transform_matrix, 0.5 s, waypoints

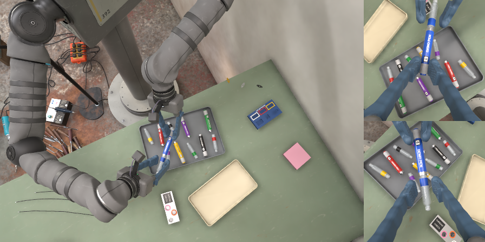R 548 -300 156, 6 61 -79, 90 30 30, 27. L 513 -204 165, 41 -36 -84, -89 -33 -30, 13. Camera 649 -300 993, -16 18 -97, 76 65 -1
right matrix: -0.422 0.905 0.058 0.548 0.734 0.303 0.608 -0.300 0.532 0.299 -0.792 0.156; gripper: 0.027
left matrix: 0.170 -0.895 0.413 0.513 -0.873 -0.331 -0.358 -0.204 0.457 -0.300 -0.837 0.165; gripper: 0.013

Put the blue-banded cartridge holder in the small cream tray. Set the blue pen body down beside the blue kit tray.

right matrix: -0.350 0.935 -0.061 0.548 0.757 0.321 0.569 -0.299 0.551 0.153 -0.820 0.157; gripper: 0.000
left matrix: 0.102 -0.848 0.520 0.512 -0.899 -0.302 -0.316 -0.204 0.425 -0.435 -0.793 0.165; gripper: 0.000
